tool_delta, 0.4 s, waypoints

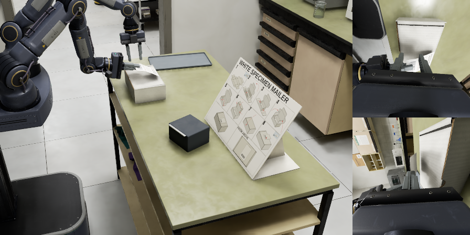R -185 785 1686, 93 21 29, -20 98 -6, 0. L -196 764 1740, 8 98 -18, 97 -4 25, 41. Base. Camera 1740, 0 53 85, 100 0 0

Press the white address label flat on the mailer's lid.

R500527502497500500501 L480551530500500494500 B500500500
